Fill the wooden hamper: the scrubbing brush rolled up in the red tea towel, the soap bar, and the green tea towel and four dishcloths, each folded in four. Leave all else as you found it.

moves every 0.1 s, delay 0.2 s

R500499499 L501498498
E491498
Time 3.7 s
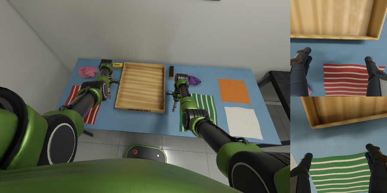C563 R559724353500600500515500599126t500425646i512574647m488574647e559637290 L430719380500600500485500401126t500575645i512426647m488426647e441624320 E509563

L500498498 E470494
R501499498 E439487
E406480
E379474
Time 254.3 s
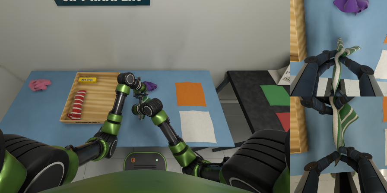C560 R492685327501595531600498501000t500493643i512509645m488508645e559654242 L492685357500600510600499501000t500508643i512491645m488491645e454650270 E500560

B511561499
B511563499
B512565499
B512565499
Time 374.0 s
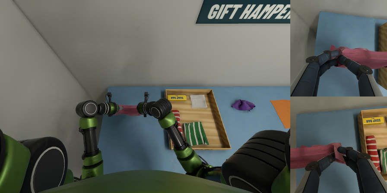C560 R500670332501590543600498501000t500495643i512506645m488505644e560654241 L455670332501590543600498501000t500506643i512493645m488493645e448652227 E500560

R499513454 L498513454
R501510425 L501510425
R504494476 L503494477
R503485550 L502485550
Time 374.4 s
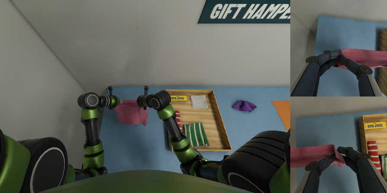C561 R501672330502591541600498500000t500495643i512506645m488505644e557654239 L455672330502591541600498501000t500506643i512493645m488493645e448653228 E500560

R501489576 L500489575
R498502532 L498501531
R498509481 L498509482
R501504462 L500503463
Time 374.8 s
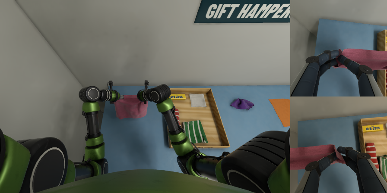C560 R500668347501591542600499500000t500495643i512506645m488505644e552654254 L455668347501590543600498501000t500506643i512493645m488493645e445654245 E500560

L502496471
hold
hold
hold
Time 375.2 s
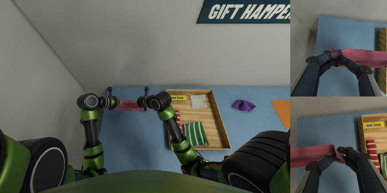C560 R501669336501590543600498501000t500495643i512506645m488505644e556654245 L455669336502590543600498501000t500506643i512493645m488493645e447653234 E500560

hold
hold
hold
hold
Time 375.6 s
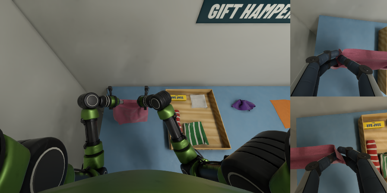C560 R501670336501591542600498500000t500495643i512506645m488505644e556654243 L455670336502591542600498501000t500506643i512493645m488493645e447653233 E500560

hold
hold
hold
hold
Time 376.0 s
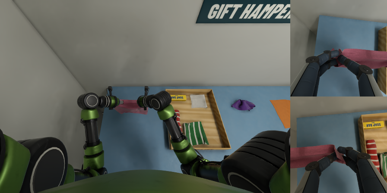C560 R501670337501591542600498501000t500495643i512506645m488505644e556654245 L455670336501590543600498501000t500506643i512493645m488493645e447653234 E500560

R500506514499500500500 L500507513499500500500
R500512525 L500513525498500500500
R500517532498501500500 L500517532497501501500
R500518530497501500500 L500518530
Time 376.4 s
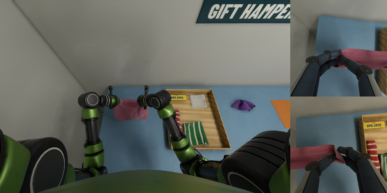C560 R501671340501591541600498500000t500495643i512506645m488505644e555654246 L455671339501591542600498501000t500506643i512493645m488493645e446654235 E500560

R500518522497500500500 L501518523498500500500
R501517514498500500500 L501518514498500500500
R501517504498500500500 L501517505498500500500
R501517498 L500517498498500500500
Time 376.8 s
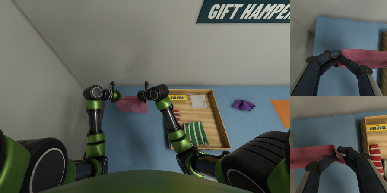C560 R501678349502592538600498500000t500495643i512506645m488505644e552654253 L455678349501592538600498500000t500506643i512493645m488493645e445654245 E500560

R501517494499500501500 L500517494498500500500
R501517493498500501500 L500517492
R501517492498500500500 L500517491498500500500
R500518491 L500518490
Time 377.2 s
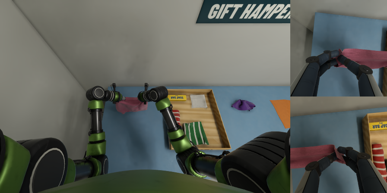C560 R500685349501593536600499500000t500495643i512506645m488505644e552654253 L455685349501593536600498500000t500506643i512493645m488493645e445654246 E500560

R500519488499500500500 L500518489
R500519486 L501519486
R501519482 L501519483
R501519480 L501519481500500501500
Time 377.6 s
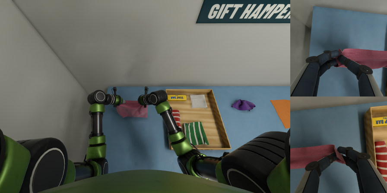C560 R501692346501594534600499500000t500495643i512506645m488505644e553654250 L455692346501594534600498500000t500506643i512493645m488493645e445654242 E500560

R501520479 L500520479
R500520479 L500520478
R500521477 L500521476
R500521476 L500521476
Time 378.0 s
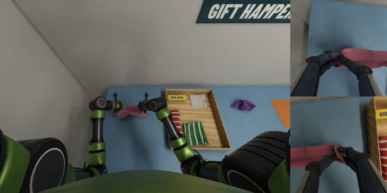C560 R501699340501594534600499500000t500495643i512506645m488505644e556654245 L455699339501594534600499500000t500506643i512493645m488493645e446654236 E500560

R501521474 L500521474
R501520473 L500520473
R501520473 L501519473
R501519474 L501518474
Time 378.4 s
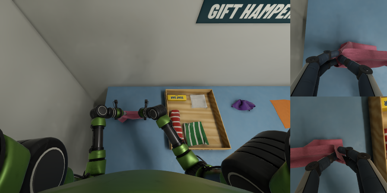C560 R501707331501594534600499500000t500495643i512506645m488505644e560654238 L455707331501594534600499500000t500506643i512493645m488493645e447652227 E500560

R500517475 L500517476
R500515477 L500516477
R500514479 L500514478
R501512480 L500512480
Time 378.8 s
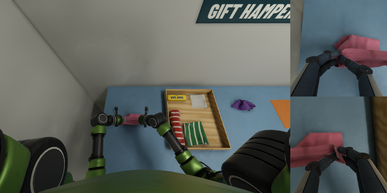C560 R501714322501594534600499500000t500495643i512506645m488505644e564653232 L455714322501594534600499500000t500506643i512493645m488493645e449650219 E500560

R500508487 L500508487
hold
L500500498
hold
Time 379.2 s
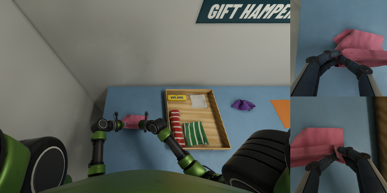C560 R501718316501594534600499500000t500495643i512506645m488505644e568652229 L455718316501594534600499500000t500506643i512493645m488493645e450648213 E500560

hold
R500498499 L500499500
R500492499 L500492500
R501484499 L500485499
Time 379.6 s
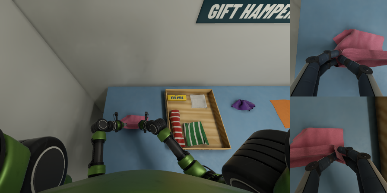C560 R501718316501594534600499500000t500495643i512506645m488505644e568652228 L455718315501594534600499500000t500506643i512493645m488493645e450648213 E500560

R501479499 L500479499
R501477499 L500477499
R500477499 L500476499
R500476499 L500476499
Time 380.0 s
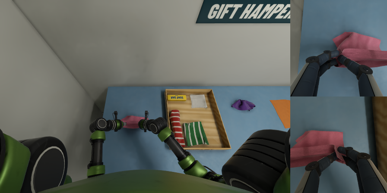C560 R501712316501594534600499500000t500495643i512506645m488505644e568652228 L455712316501594534600499500000t500506643i512493645m488493645e450648212 E500560

R500475500 L500475500
R500474501501500500500 L501474501501499501500
R500473502 L501473502502499502500
R500472502502500499500 L501472502502499503500
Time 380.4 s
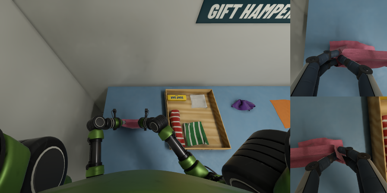C560 R501703316501594534600499500000t500495643i512506645m488505644e569651227 L455703316501594534600499500000t500506643i512493645m488493645e450648211 E500560

R500471503 L500472503501499503500
R500471503502500500500 L500472503501499503500
R501473504 L500472504501499503500
R501474504501500500500 L501473504502499502500
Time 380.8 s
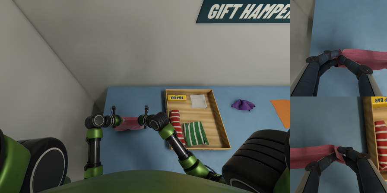C560 R501693317502593536600498500000t500495643i512506645m488505644e568652228 L455693317497593536600503502000t500506643i512493645m488493645e449648211 E500560

R500475504 L501475504502499502500
R500476503501500500500 L500477503501499503500
R500478503 L500478504501499504500
R500479504501500500500 L500479504501499504500
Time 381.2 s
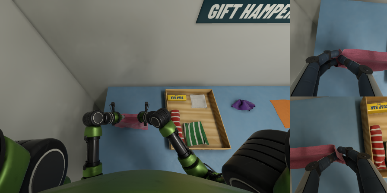C560 R501684319501593537600499500000t500495643i512506645m488505644e567652230 L455684318494592538600506503000t500506643i512493645m488493645e448648212 E500560

R500480504501500499500 L500480504501498503500
R500482504 L500482504501498503500
R501488503 L501487503
R501494501
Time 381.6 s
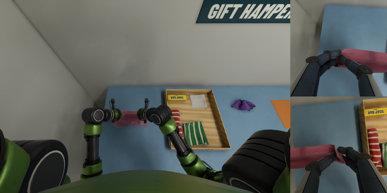C560 R501676320501592539600498500000t500495643i512506645m488505644e565653232 L455676320489591539599510505000t500506643i512493645m488493645e446649215 E500560

hold
hold
hold
hold
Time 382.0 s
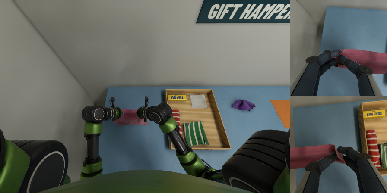C560 R501674321502592539600498500000t500495643i512506645m488505644e564653233 L455674321487591539599511506000t500506643i512493645m488493645e445650216 E500560

hold
hold
hold
hold
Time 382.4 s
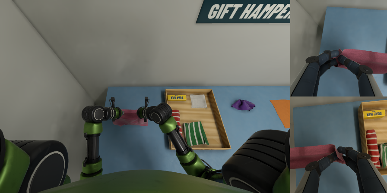C560 R501674321502592539600498500000t500495643i512506645m488505644e564653234 L455674321487591539599511506000t500506643i512493645m488493645e445650216 E500560

hold
hold
hold
hold
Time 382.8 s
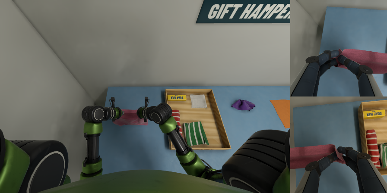C560 R501674321502592539600498500000t500495643i512506645m488505644e564653233 L455674321487591539599511506000t500506643i512493645m488493645e445650216 E500560

hold
hold
hold
hold
hold
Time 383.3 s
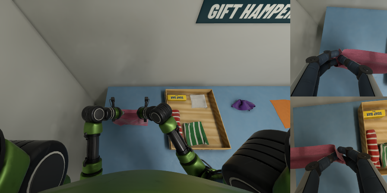C560 R501674321502592539600498500000t500495643i512506645m488505644e564653233 L455674321487591539599511506000t500506643i512493645m488493645e445650216 E500560

hold
hold
hold
R500501485 L500501484499500501500
R500503471 L500503470499500502500
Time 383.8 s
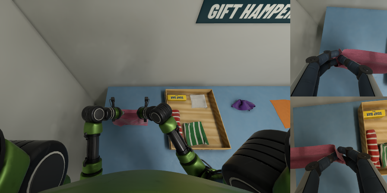C560 R501674321502592539600498500000t500495643i512506645m488505644e564653233 L455674321487591539599511506000t500506643i512493645m488493645e445650216 E500560

R500504461499500500500 L500505461499499502500
R501505461 L500505461499499502500
R501505465498500501500 L500505465498499502500
R501506471 L501506471498499502500
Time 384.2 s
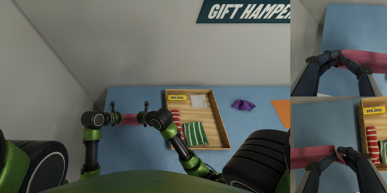C560 R501675313502592538600498500000t500495643i512506645m488505644e569652228 L455675312486591538599513506000t500506643i512493645m488493645e445646207 E500560

R500507476498500500500 L500507476498499502500
R500507481498500500500 L500507481499499502500
R500507486498500500500 L500507486499500502500
R501507491498500500500 L500507491498500503500
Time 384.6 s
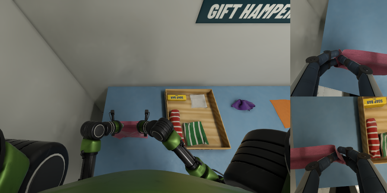C560 R501677302501593537600499500000t500495643i512506645m488505644e578649225 L455677302483592536599515507000t500506643i512493645m488493645e442640196 E500560

R500507495 L500507495
R500507498 L500507498
R500508499 L500508500
R500509500 L500508501
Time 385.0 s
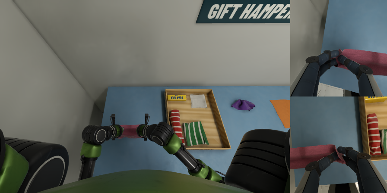C560 R501680298501594535600499500000t500495643i512506645m488505644e581648224 L456680297480592534598518507000t500506643i512493645m488493645e438638193 E500560

R501510504 L500510504500500499500
R501511509 L499511508500500498500
R500512514 L499513514500501497500
R500514518 L500514518500501497500
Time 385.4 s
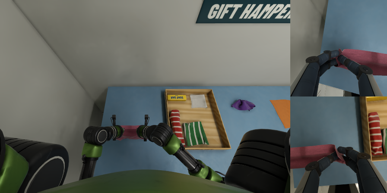C560 R501683298501594534600498500000t500495643i512506645m488505644e581648223 L456683298480592534598518507000t500506643i512493645m488493645e439638193 E500560

R500516522 L500516522500501497500
R500518523 L499517523500501497500
R500520524 L499519524500501496500
R500521524 L499520524500501496500
